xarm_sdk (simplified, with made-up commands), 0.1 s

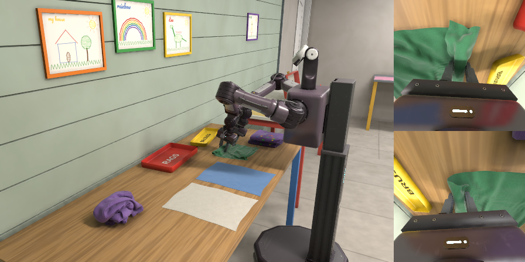R 496 -80 804, 31 19 -93, -95 0 -32, 26. L 497 34 805, 31 -19 -93, 95 0 32, 27. Base. Camera -280 1641 1486, 49 -82 -31, -86 -51 0
right.set_servo_cartesian([496.5, -79.5, 804.3, -161.0, 10.2, -86.7])
right.set_gripper_position(204)
left.set_servo_cartesian([496.8, 33.8, 804.7, 161.1, 10.3, 86.3])
left.set_gripper_position(209)
base.move(0.0, 0.0, 0.0)

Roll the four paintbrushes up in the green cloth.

right.set_servo_cartesian([493.0, -78.9, 806.8, -151.8, 9.5, -85.1])
right.set_gripper_position(172)
left.set_servo_cartesian([493.8, 33.5, 807.2, 151.8, 9.6, 84.7])
left.set_gripper_position(206)
